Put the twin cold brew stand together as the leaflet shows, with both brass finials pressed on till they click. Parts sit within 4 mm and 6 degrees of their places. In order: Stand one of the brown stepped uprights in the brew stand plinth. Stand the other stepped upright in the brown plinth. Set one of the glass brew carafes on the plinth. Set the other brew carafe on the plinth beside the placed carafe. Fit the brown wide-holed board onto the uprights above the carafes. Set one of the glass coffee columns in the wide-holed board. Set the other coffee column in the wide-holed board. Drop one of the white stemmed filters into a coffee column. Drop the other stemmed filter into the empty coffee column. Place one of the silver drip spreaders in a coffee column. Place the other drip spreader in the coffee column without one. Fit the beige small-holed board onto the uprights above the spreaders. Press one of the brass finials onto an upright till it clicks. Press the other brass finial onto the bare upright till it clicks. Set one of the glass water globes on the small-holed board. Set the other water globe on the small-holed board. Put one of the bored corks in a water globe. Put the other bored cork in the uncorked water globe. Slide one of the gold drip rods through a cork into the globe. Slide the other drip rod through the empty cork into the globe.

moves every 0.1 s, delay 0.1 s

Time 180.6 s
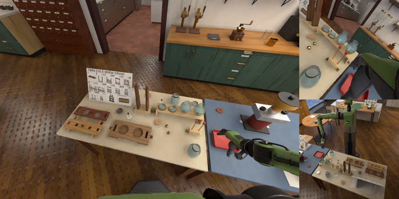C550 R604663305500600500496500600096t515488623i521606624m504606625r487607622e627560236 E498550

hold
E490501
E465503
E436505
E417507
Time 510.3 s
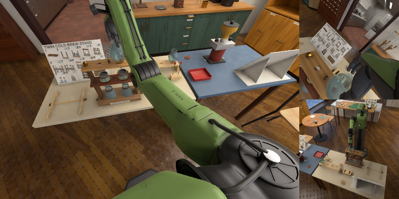C552 R456567393502600500449501586067t514506624i524587626m506587626r490542560e497565324 E475552

hold
Rr500499504
hold
hold
R500499500
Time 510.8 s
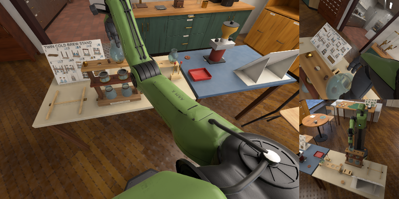C552 R456567393502600500449501586069t515505624i524588625m506588625r490540566e497565324 E475552

R500492500
R501483501
R507477506500503500500
R514479513500505501500
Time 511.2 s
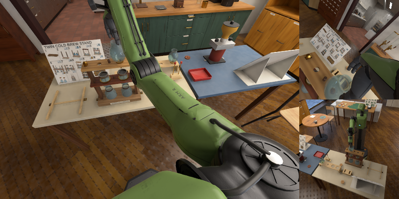C552 R457561394502600500450501587069t515505624i524588625m506588625r490540566e497559325 E475552

R523490521500508501500
R528502525499509501500
R525507522499508501500
R517506515500506501500
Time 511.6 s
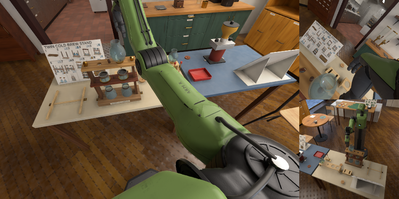C552 R467560403501600498461502592069t515505624i524588625m506588625r490540566e503554329 E475552

R509503507
hold
hold
hold
hold
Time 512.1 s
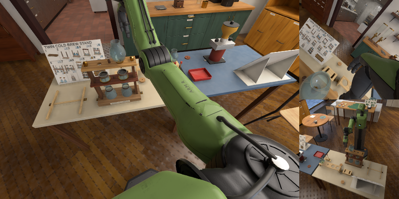C552 R469561405500600499463501593069t515505624i524588625m506588625r490540566e504555329 E475552

hold
B503500497
B511500490
B524500479
R500502503 B537499468
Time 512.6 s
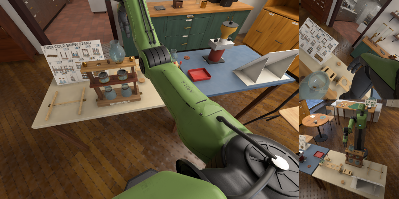C552 R469560405500600500463500593069t515505624i524588625m506588625r490540566e505555332 E475552

B548498458
R500503504 B556498451
R501501501 B562497447
B565497442
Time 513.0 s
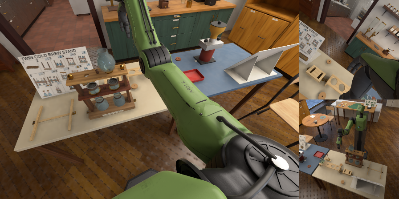C552 R470561405500600499463501593069t515505624i524588625m506588625r490540566e506555333 E475552

B565496441
B564497444
B559497449
B551498456
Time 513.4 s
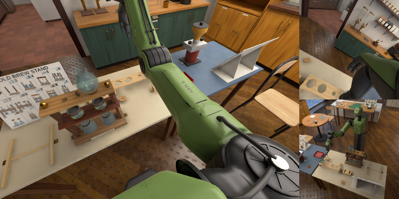C552 R470561405500600499463501593069t515505624i524588625m506588625r490540566e506555332 E475552

B541498463
B530499474
R501498498 B517499485
R499498497
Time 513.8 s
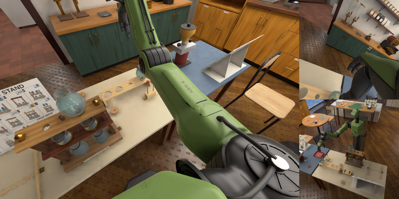C552 R470561404500600499463501593069t515505624i524588625m506588625r490540566e505555329 E475552

hold
hold
hold
R500502502
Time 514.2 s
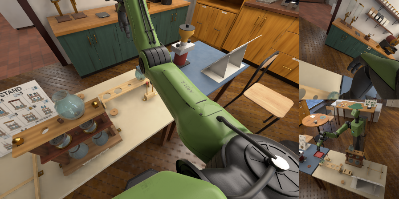C552 R469561405500600499463501593069t515505624i524588625m506588625r490540566e505555330 E475552

hold
hold
hold
hold
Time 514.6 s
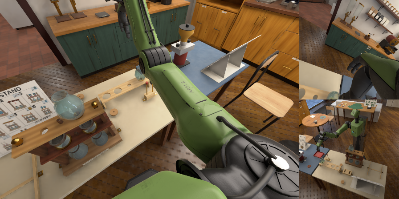C552 R469561405500600499463501593069t515505624i524588625m506588625r490540566e505555329 E475552

hold
R502510504500501500500 B500500500
R504522508500502500500
R508537513500504500500
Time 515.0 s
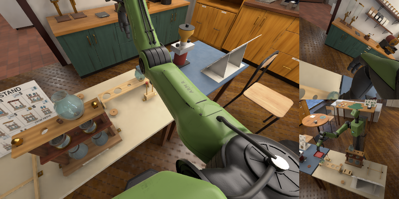C552 R470564406500600499464501593069t515505624i524588625m506588625r490540566e505557330 E475552

R510546516500504501500
R512553516500505500500
R514555515500505500500
R515557512501505500500
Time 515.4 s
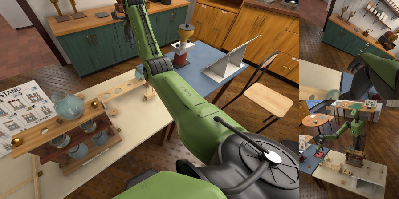C552 R474583412500600499470501595069t515505624i524588625m506588625r490540566e509568329 E475552

R515556510501504500500
R515553507501504500500
R514548505501504500500
R510538502
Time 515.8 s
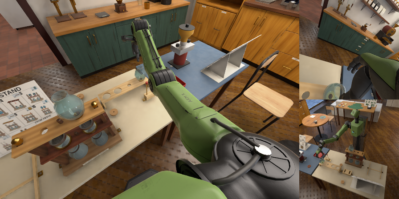C552 R480606416500600500476500597069t515505624i524588625m506588625r490540566e513580327 E475552

R506525501
R503512500
R501504500500500500500
hold
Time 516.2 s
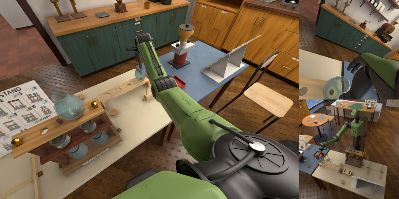C552 R483616416500600500477500597069t515505624i524588625m506588625r490540566e515583326 E475552

hold
R500509500
R500519500
R500522499
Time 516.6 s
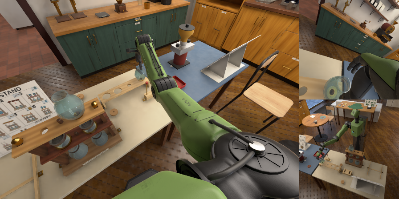C552 R483620416500600500477500597069t515505624i524588625m506588625r490540566e515584326 E475552

R500516500
R500508500
hold
R500500500
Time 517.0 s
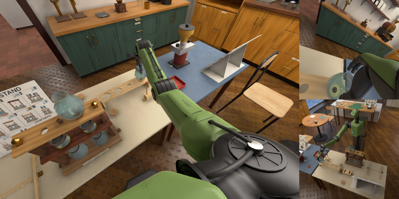C552 R483624416500600500477500597069t515505624i524588625m506588625r490540566e515585325 E475552

hold
Rt500504500i500495500m500496500
Rt500505500i500494500m500495500
Rt500505500i500494500m500495500
Rt500505500i500495500m500495500
Rt500505500i500495500m500495500
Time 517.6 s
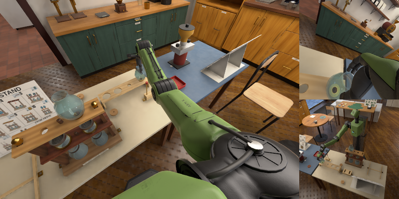C552 R483624416500600500477500597058t515509624i524582625m506583626r490540566e515585325 E475552

Ri500495500m500495500
Rt500504500i500495500m500495500
Rt500504500i500495500m500495500
Rt500504500i500495500m500495500
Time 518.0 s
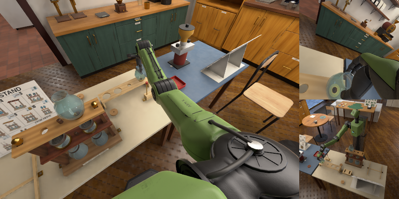C552 R483624416500600500477500597047t515515624i524576625m506577626r490540566e515585325 E475552

Rt500504500i500499500m500495500
Rt500499500i500501500m500498500
Rt501507499i499497500m500497499
Rt501515498i499493499m500493498r500500497
Rt501521496i499490498m500490497
Rr500500497
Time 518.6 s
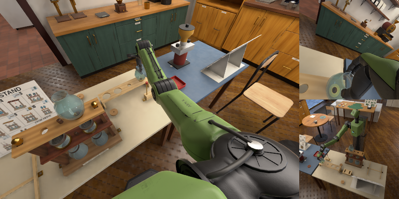C552 R483624416500600500477500597040t515518624i524573625m506574626r490540564e515585325 E475552

Rt501520496i499489498m500488497r500500497
Rt501520496
Rr500500497
Rr500500497
